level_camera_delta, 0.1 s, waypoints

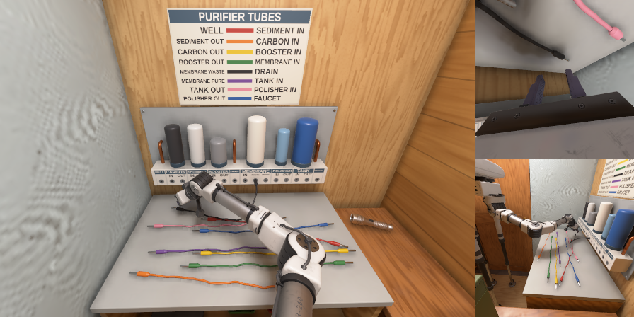R -223 546 658, -47 72 51, -73 1 -68, 42. Base. Head 0 28. Camera 619, 0 47 88, 100 0 0

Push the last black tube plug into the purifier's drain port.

R484505504500499500500 B500500500 E501500
